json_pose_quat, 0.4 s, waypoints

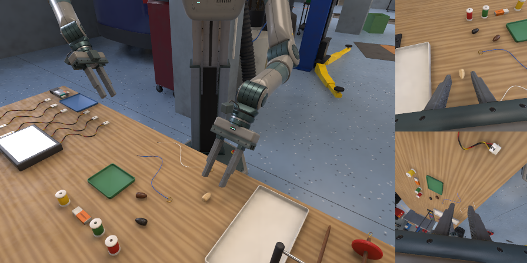R 496 -405 174, 50 50 -71, -84 46 -28, 35. L 816 -19 64, 46 -40 -79, -65 -76 0, 51. Camera 1314 -65 575, -82 0 -57, -1 100 0
{"right": {"position": [0.496, -0.405, 0.174], "rotation": [0.376, -0.514, 0.768, 0.071], "gripper": 0.035}, "left": {"position": [0.816, -0.019, 0.064], "rotation": [0.114, 0.887, -0.329, 0.304], "gripper": 0.051}}

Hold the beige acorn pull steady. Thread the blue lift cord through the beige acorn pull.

{"right": {"position": [0.527, -0.403, 0.104], "rotation": [0.315, -0.528, 0.784, 0.088]}, "left": {"position": [0.816, -0.020, 0.064]}}
